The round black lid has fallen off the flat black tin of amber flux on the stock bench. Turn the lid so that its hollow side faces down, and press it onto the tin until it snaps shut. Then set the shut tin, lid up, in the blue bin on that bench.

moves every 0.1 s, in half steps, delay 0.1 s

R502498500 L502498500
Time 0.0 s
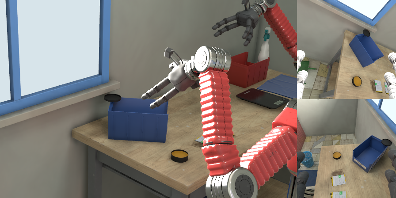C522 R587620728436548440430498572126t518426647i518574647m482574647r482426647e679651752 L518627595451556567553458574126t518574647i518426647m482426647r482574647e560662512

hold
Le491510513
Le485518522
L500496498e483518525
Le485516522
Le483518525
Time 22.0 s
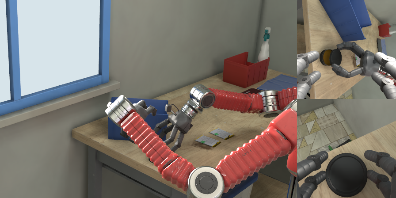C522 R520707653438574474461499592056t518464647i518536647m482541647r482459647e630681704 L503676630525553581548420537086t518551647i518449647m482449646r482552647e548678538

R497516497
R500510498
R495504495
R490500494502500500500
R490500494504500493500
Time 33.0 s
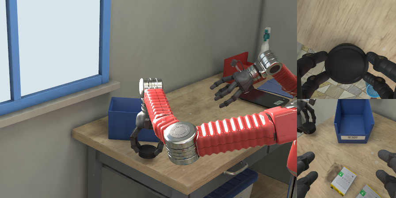C522 R577673699421562499498499600099t518442647i518558647m482558647r482442647e678681742 L510709650501600501598500481058t519537646i518463646m482465646r482535646e534662572

Li502549479m502548479r502453480
Li502549479m502548479r502453480
Li502549479m502548479r502453480
L502494500i502549478m502548479r502453480
L501486506503500505500i502549478m502548479r502453480
L501474514509500510500i502549479m502548479r502453480
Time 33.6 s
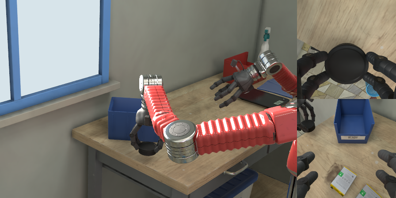C522 R576674699421562499498499600099t518442647i518558647m482558647r482442647e678681742 L510706650501600501598499481058t519537646i518463646m482465646r482535646e533661572

L502458524514498515500i502549479m502548479r502453480
L502444534519498520500i502549479m502548479r502453480
L502434541524498523500i502549478m502548479r502453480
L501430545525498525500i502549478m502548479r502453480
L501428553525498525500i502549479m502548479r502453480
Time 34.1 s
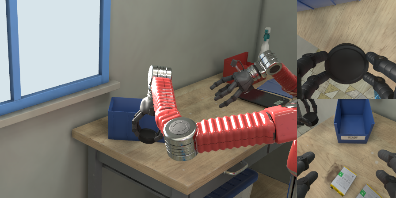C522 R576674699421562499498500600099t518442647i518558647m482558647r482442647e678681741 L510696658486598514597516483058t519537646i518463646m482465646r482535646e533659571

L501430564524498523500i502549479m502548479r502453480
L498436577518498516500i502549478m502548479r502453480
L499446589510496508500i502549478m502548479r502453480
L498462599502496500500i502549478m502548479r502453480
L496474600496496491500i502549479m502548479r502453480
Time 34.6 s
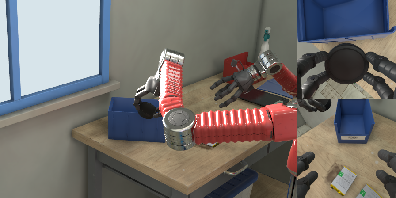C522 R577673699421562499498499600099t518442647i518558647m482558647r482442647e678681742 L509679677470591530593534490058t519537646i518463646m482465646r482535646e532654582

L495486596492496485500i502549479m502548479r502453480
L496494583490496484500i502549478m502548479r502453480
L499498562490496486500i502549478m502548479r502453480
L501498539494498491500i502549478m502548479r502453480
L500498518497500497500i502549478m502548479r502453480
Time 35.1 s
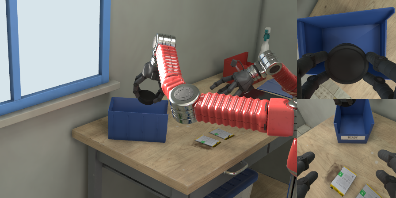C522 R577674699421562499498499600099t518442647i518558647m482558647r482442647e678681741 L508676699480595522597522491058t519537646i518463646m482465646r482535646e538646611

Li502549478m502548479r502453480
Li502549478m502548479r502453480
Li503549478m503548479r503453480
L501500498i503549478m503548479r503453480
L502514500498498499500i503549478m503548479r503453480
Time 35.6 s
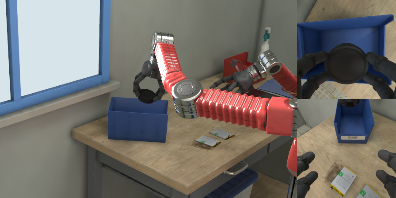C522 R576674699421562499498499600099t518442647i518558647m482558647r482442647e678681742 L508677702482596521597520491058t519537646i518463646m482465646r482535646e540645614

L500530500495498495500i503549478m503548479r503453480
L500554500492500492500i503549478m503548479r503453480
L498570500489502488500i503549478m503548479r503453480
L498588500485500487500i503549478m503548479r503453480
L499594502485500487500i503549478m503548479r503453480
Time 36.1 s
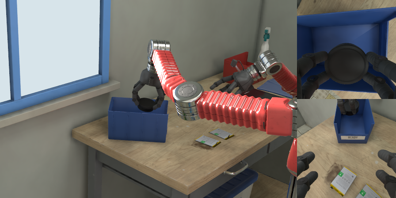C522 R576674699421562499498499600099t518442647i518558647m482558647r482442647e678681742 L508688702487598515599514490058t519537646i518463646m482465646r482535646e542648618

L500590502485500487500i503549478m503548479r503453480
L498578500487500489500i503549478m503548479r503453480
L500556500i503549478m503548479r503453480
L502542500498500499500i503549478m503548479r503453480
L500528498i503549478m503548479r503453480
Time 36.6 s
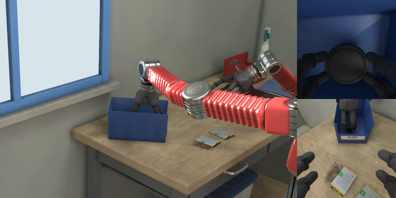C522 R577674699421562499498500600099t518442647i518558647m482558647r482442647e678681741 L507710702498600503599503490058t519537646i518463646m482465646r482535646e551652630

L501520498i503549478m503548479r503453480
L502508500i503549478m503548479r503453480
Li503549478m503548479r503453480
Li503549478m503548479r503453480
Li503549478m503548479r503453480
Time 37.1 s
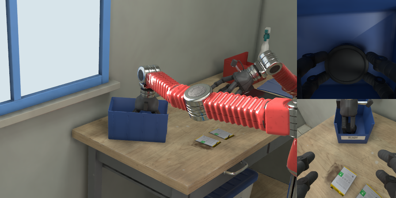C522 R577673699421562499498499600099t518442647i518558647m482558647r482442647e678681741 L507715702498600503599503489058t519537646i518463646m482465646r482535646e552653630

Lt499474493i503539487m503538487r503463488
L502500500500500500500t499491499i501514498m501514498r501486498
Lt500501500i500500501m500500501r500500501
Li500499500r500501500
Lt500501500m500501500
L501500498m500501500
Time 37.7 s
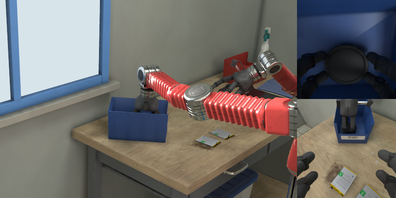C522 R577674699421562499498500600099t518442647i518558647m482558647r482442647e678681742 L507715702498600503599502489063t519539646i518460647m482462647r482537646e552653631

Lt500502500i500499500m500499499r500502500
Lt500507500i500495500m500493499r500508500
Lt499511500i500491499m500489499r500512500
Lt499507500i500492499m500491500r500508500
Lt499502500i500496500m500496500
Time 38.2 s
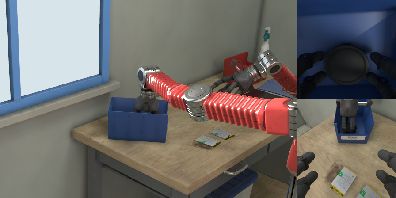C522 R576674699421562499498500600099t518442647i518558647m482558647r482442647e678681742 L507715702498600503599502489074t519546646i518456646m482456646r482544646e552654630

Lm500500501
L500494500t500499501
L500480500
L502460500
L501432498505500505500e477492473
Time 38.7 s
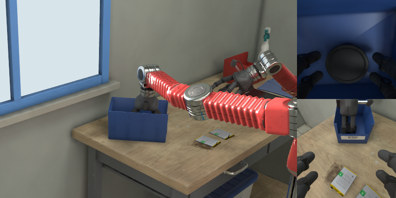C522 R576674699421562499498500600099t518442647i518558647m482558647r482442647e678681742 L507713702498600503599502489081t518548647i518452646m482452647r482548646e552653631

L503412495510500508500
L502400493513500511500
L505392495516500515500
L508388492518500516500
L513396485518500516500
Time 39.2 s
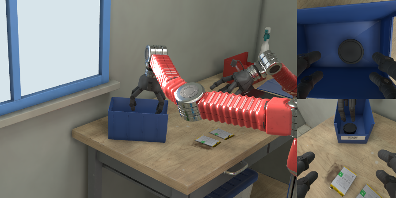C522 R577674699421562499498500600099t518442647i518558647m482558647r482442647e678681741 L507689702488598514599514490080t518548647i518452646m482453647r482548646e543649620

L522412472518500516500
L534436463518500516500
L536462460515500513500
L529476468513500509500
L517488484
